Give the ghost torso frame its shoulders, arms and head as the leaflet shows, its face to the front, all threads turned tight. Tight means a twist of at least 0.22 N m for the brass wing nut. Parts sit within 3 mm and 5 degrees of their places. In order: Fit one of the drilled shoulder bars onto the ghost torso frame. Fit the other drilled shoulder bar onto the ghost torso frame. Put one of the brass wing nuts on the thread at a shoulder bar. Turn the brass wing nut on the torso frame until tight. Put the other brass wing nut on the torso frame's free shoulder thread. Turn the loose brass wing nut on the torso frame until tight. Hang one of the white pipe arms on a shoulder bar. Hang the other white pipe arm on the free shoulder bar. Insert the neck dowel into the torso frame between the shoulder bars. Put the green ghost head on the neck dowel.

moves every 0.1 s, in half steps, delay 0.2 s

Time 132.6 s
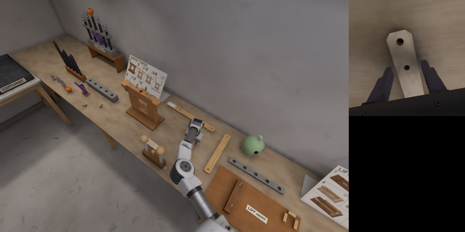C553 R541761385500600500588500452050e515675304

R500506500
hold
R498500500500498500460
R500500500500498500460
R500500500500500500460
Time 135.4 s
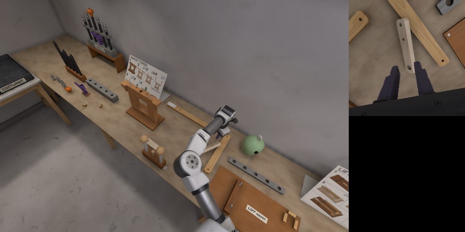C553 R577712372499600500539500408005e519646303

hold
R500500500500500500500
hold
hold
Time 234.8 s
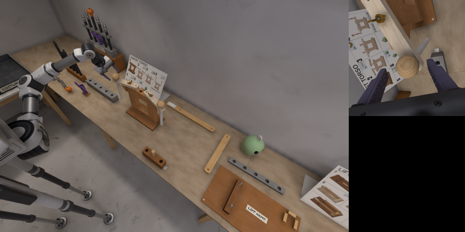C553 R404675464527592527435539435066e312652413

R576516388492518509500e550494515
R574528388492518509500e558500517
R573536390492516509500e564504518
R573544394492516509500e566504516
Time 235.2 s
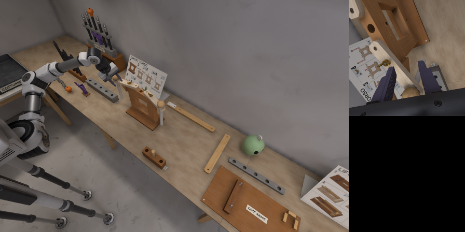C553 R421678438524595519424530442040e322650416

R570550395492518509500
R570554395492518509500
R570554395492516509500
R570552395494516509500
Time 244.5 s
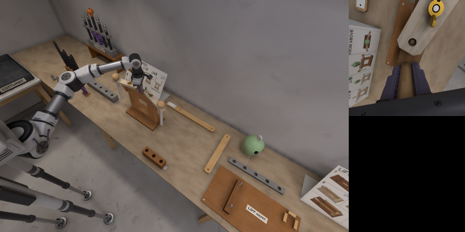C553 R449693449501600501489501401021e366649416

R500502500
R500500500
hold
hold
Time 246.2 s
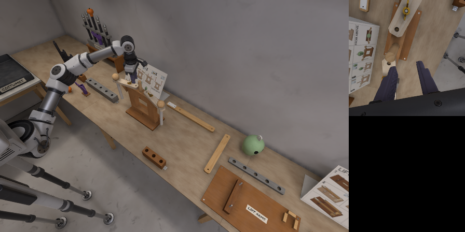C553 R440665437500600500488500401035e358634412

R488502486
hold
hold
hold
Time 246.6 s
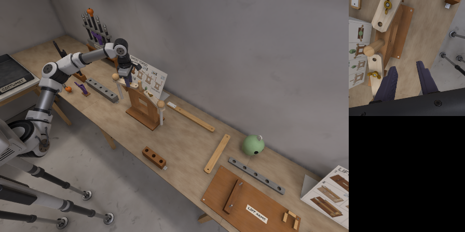C553 R437665433500600500488500401035e354634413

B500499500
B502497500
B504494500
B506490500
B508486500
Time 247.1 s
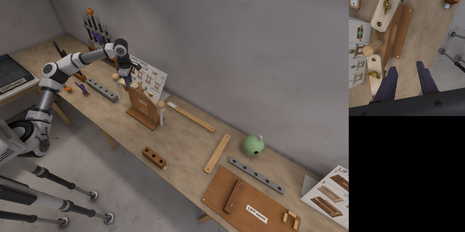C553 R438665433500600500488500401035e355634413

R500500498 B510482500
B511479500
B513476500
B515473500
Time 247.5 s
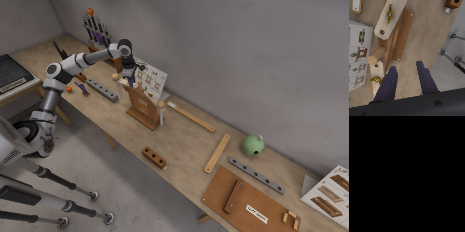C553 R446665432500600500489499401035e363634412

B517469500
B518467500
B520464501
B521462501
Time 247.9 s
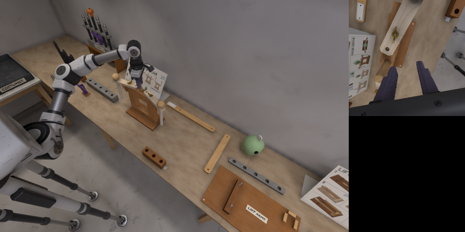C553 R458665430500600500489499401035e377634410

B522460500
B523458500
B524456500
B525455501
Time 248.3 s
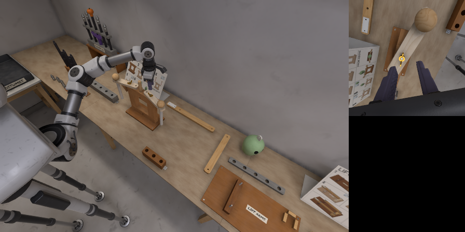C553 R478665427500600500489500401035e395634408

B525454500
B526453500
B526453500
B526452500
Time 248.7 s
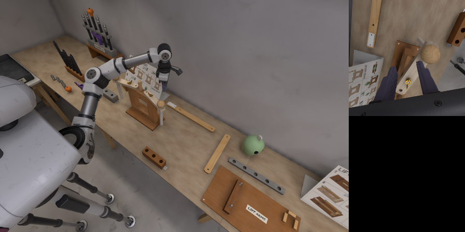C553 R496665425500600500489499401035e416634405

B526452500
B527452501
B526453501
B526454500
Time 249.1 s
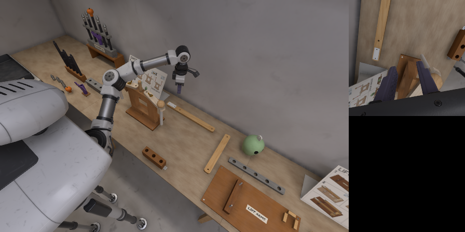C553 R521665422500600500489500401035e438634402

B525455500
B524457500
B523458500
B522460500
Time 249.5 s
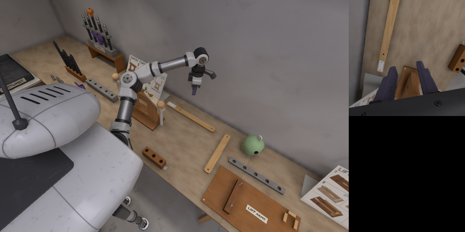C553 R542665419500600500489500401035e459634399

B521462501
B519464501
B518467500
B517470500
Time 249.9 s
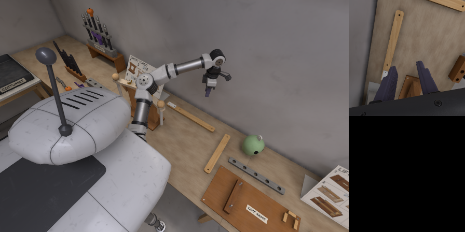C553 R558665417500600500489500401035e477634397

B515473500
B513476500
B512479500
B510482500
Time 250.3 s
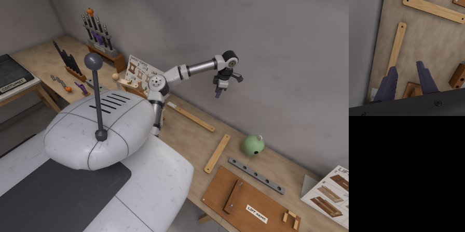C553 R573666415499600500489499401035e490634395

B508486500
B506489500
B504493500
hold
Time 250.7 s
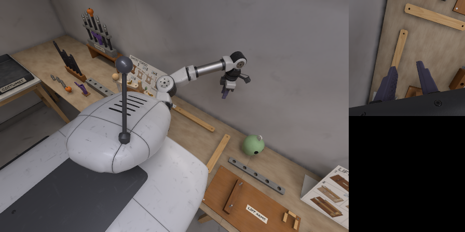C553 R580665415500600500489500401035e497634394

hold
hold
R514506490500488498500
R533518478499474494500
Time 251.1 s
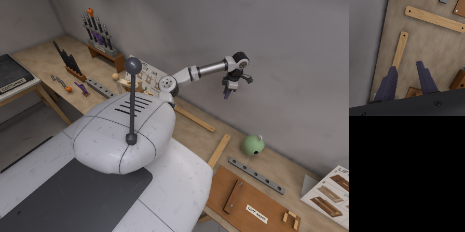C553 R581665415500600500489500401035e498634394

R561532458500450490500
R581542446503432484500
R595548436505420483500
R598552435507416483500e553518498
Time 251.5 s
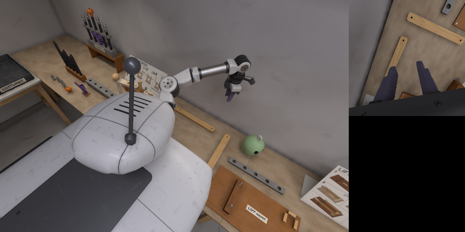C553 R592671407506600501520500402035e502634394

R598552435509414483500e566522494
R597552437511414484500e580514484
R597550439515414486500e594518475
R595550436516414489500e611518462
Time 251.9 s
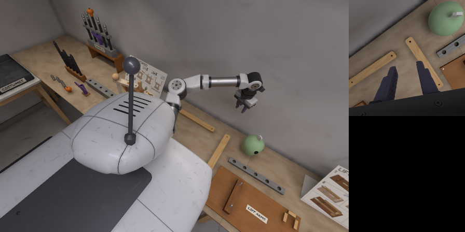C553 R609681396513599512566500425035e515637392

R593554436518414491500e622516443
R589552437518414493500
R587552435519414497500
R585552438518416499500
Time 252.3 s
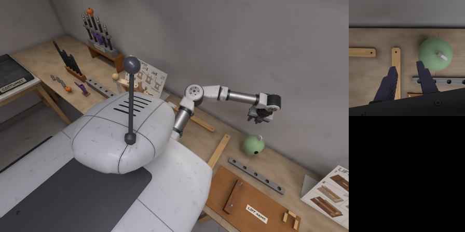C553 R628691383506595530597501476035e539641381

R571554448516428501500
R551556467512444502500
R525548488508466501500
R507534503504486501500
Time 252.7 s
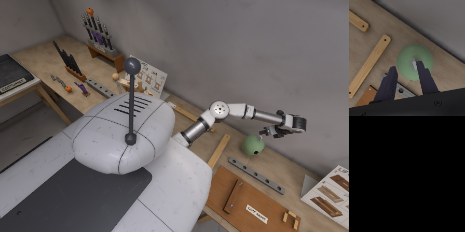C553 R644702371487591539595500530035e564650358

R499516508
R497506504
hold
R500500500
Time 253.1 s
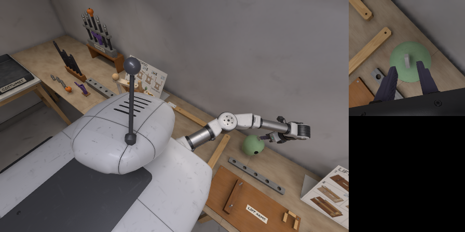C553 R646708371482590540592500540035e566653356

R500502500
R499512504500508500500
R497526507500514500500
R493538515500512500500
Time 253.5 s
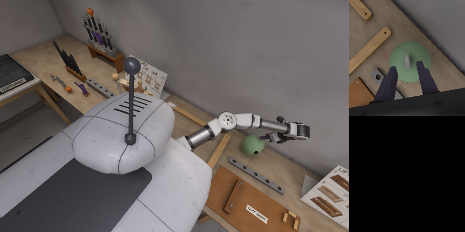C553 R646709371483590541593500538035e566653357

R492544519
R495538517
R498526512
R499512506
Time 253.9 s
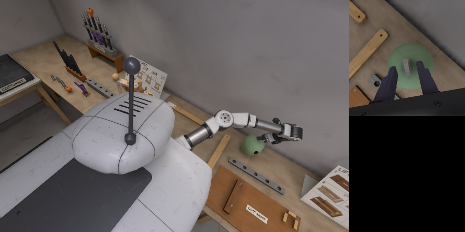C553 R644717375485590541594500533035e564656361

hold
hold
R500500500500500500465
hold
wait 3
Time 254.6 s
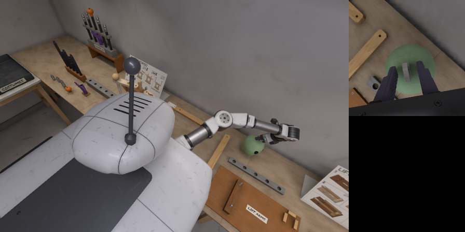C553 R644718375485590541594500533035e564657361

hold
hold
hold
hold
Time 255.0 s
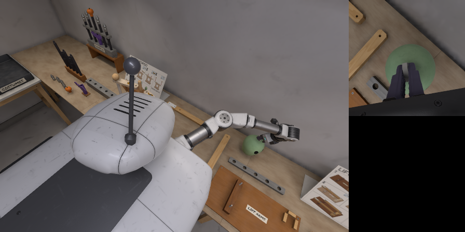C553 R644718375485590541594500533008e564657361

hold
R500480500
R500456500
R500424500500504498500
R500402500500510498500
R502380502500522500500
R504370501500532500500
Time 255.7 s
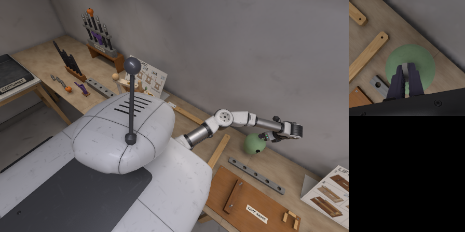C553 R644705375487590542595500530008e562650361

R504366501500540500500
R502364500500542500500
R504364501500542500500
R504366499500542498500
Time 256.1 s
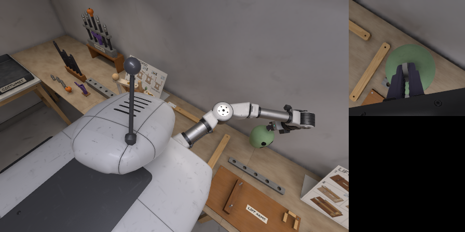C553 R645678376498590543600500504008e557637361

R504366499500542498500
R502366500502542498500
R495366503502542500500
R485370505500542500500
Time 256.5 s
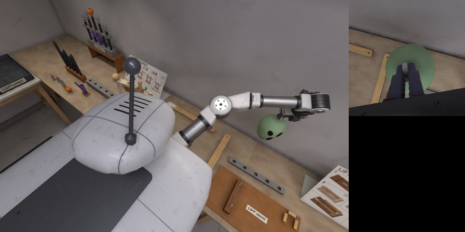C553 R646654376510590542598500479008e553625357

R463378515500538500500e473472505
R439390523500534498500e459482535
R414416535500526500500e435490563
R395438541500520500500e414490578
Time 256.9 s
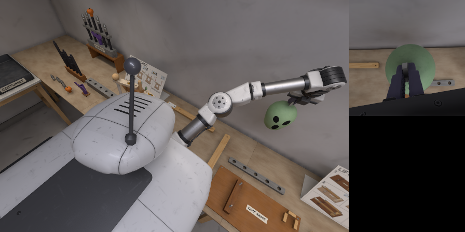C553 R639626378522590537586499450008e548619358

R382464545502512500500e398496587
R375482546
R374496546
R372502545
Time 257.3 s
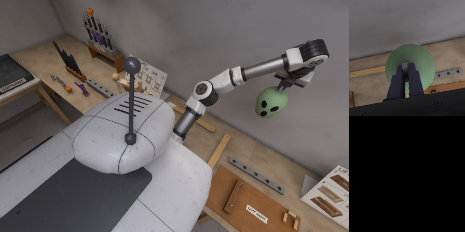C553 R619617386527590536581500441008e528617374

R371504547
R373504548
R373502548e395528537
R374504546e395528529
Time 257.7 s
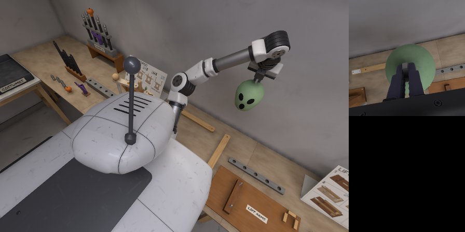C553 R593616395527590536581500441008e505620386

R374504546e391524518
R373504548e378512502
R373502548e371500484
R374500546e369494470
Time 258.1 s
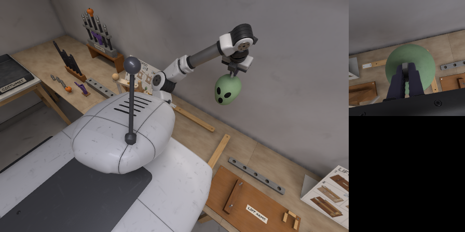C553 R568617404526590535581500441008e482625390

R374500544e385508473
R375500546e392510466
R375502546e403514464
R374500546e405506452
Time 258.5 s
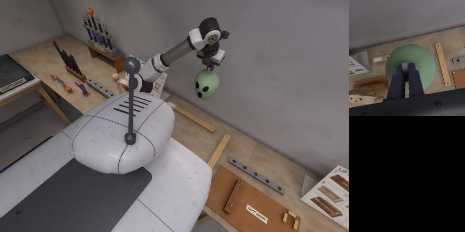C553 R542617414526590535581499441008e458625384

R374500546e417512456
R375498546e428514458
R375500546e441518465
R375500546e445512459
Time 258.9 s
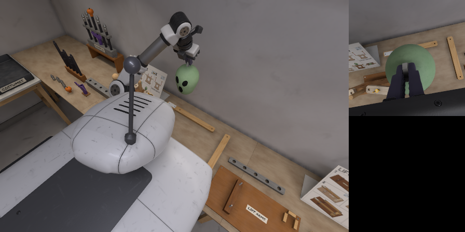C553 R513617425526590535581499441008e440628376

R374500546e452510463
R375500546e462508466
R375500546e471506472
R375500546e478504478
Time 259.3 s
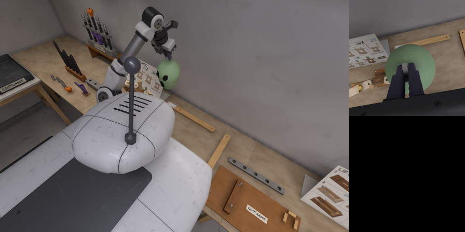C553 R487617434526590535581499441008e430630368

R374500546
R377502546
R393512541
R415522531e493502495
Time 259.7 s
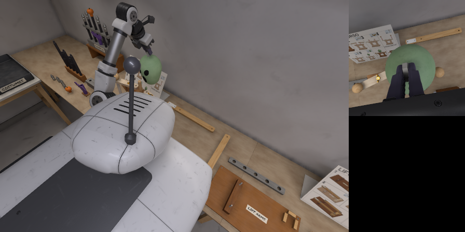C553 R464617443526590535581499441008e427631365

R450528519e487510492
R480528509e485514493
R498518502
hold
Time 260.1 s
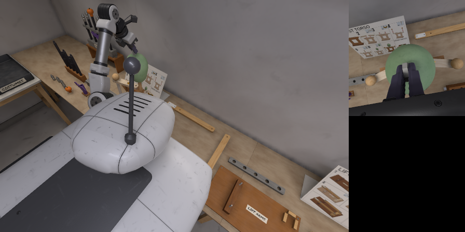C553 R449623448526590535581499441008e425633364

hold
hold
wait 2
R502500500
hold
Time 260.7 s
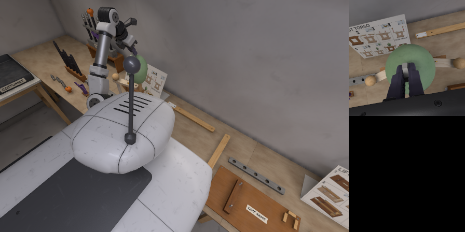C553 R449624448526590535581499441008e424633364

hold
R500498500
hold
R500500500
R498506502
R496514501
R498516502
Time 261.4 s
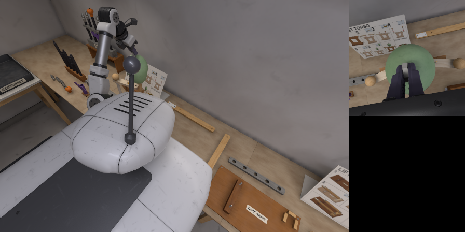C553 R449624449526590535581499441008e424634364

R500516500
hold
hold
hold
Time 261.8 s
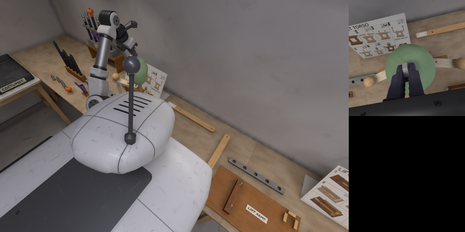C553 R449627449526590535581499441008e423636363

R498514500e494500491
R498528500e485502481
R498540500e480512478
R498542498e482518488
R498540500
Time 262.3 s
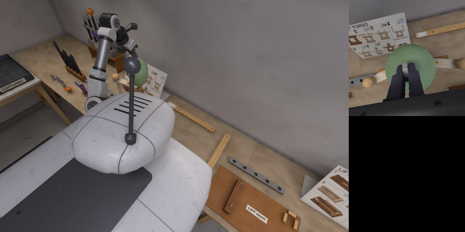C553 R449631449527590535581499441008e420637360

R498530500
R498516500
hold
hold
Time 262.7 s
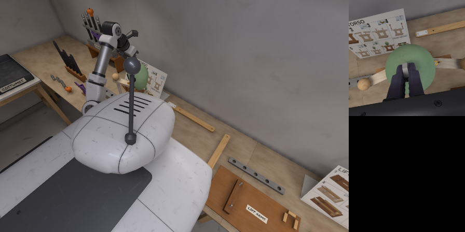C553 R449638449527590535581499441008e417642359

hold
R500496500
R500490500
hold
R502494498500500502500
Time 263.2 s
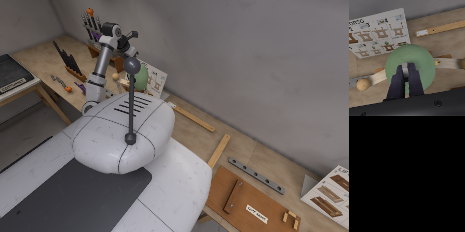C553 R449638449527590535581499441008e418641359

R502500498
R500504500
R500506500
R500506500
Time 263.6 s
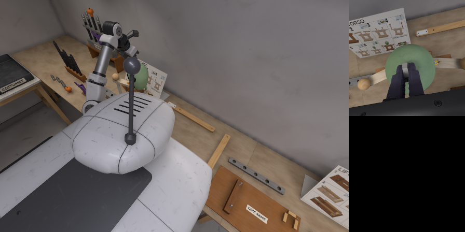C553 R449638449526590535581500441008e418641359

hold
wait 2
R500502500
R500504500500500500532
hold
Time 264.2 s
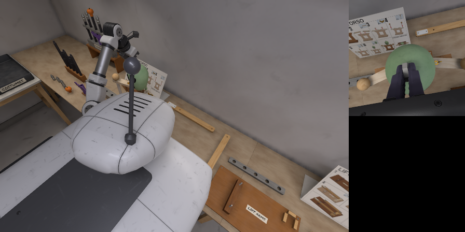C553 R449638449526590535581500441008e418641359

hold
hold
hold
hold
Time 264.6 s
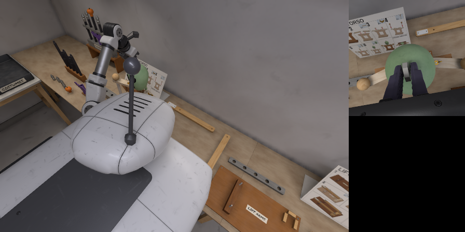C553 R449639449526590535581500441036e417641359

hold
hold
R492490488
R480476474
R466456455
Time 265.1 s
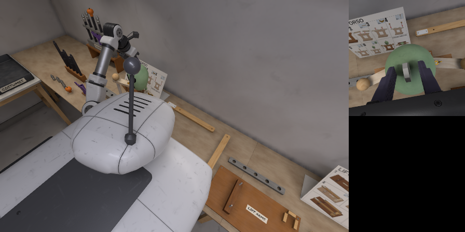C553 R449639448526590535581499441040e417641359

R456446441
R450458432e479472439
R451476434e476478432
R463490448
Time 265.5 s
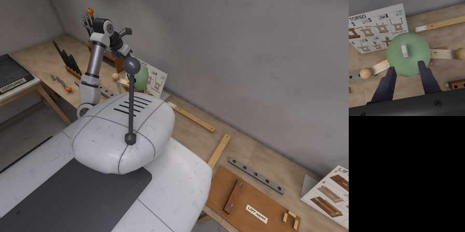C553 R441629437526590535581500441040e414637350

R478496467
R490500486
hold
hold
